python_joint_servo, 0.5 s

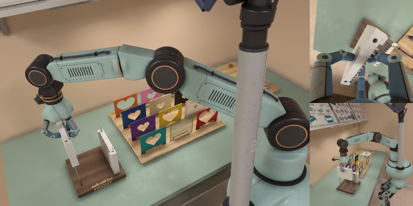R joints -55 54 39 -6 83 147, 379 548 236, -2 -2 -100, -2 -100 2, 25, tips 0 -24 133, 15 10 133, -16 10 132. Torso joints 273. Base. Camera -340 584 876, 69 -37 -62, -49 -87 -4
arm.servo_j([-0.963, 0.946, 0.686, -0.112, 1.457, 2.570])
arm.gripper.move(0.025)
arm.move_thumb(0.000, -0.024, 0.133)
arm.move_index(0.015, 0.010, 0.133)
arm.move_middle(-0.016, 0.010, 0.132)
torso.move(0.273)
base.move(0.000, 0.000, 0.000)

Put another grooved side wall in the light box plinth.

arm.servo_j([-0.961, 0.949, 0.715, -0.112, 1.424, 2.571])
arm.gripper.move(0.010)
arm.move_thumb(0.000, -0.013, 0.126)
arm.move_index(0.004, -0.003, 0.122)
arm.move_middle(-0.012, 0.005, 0.129)
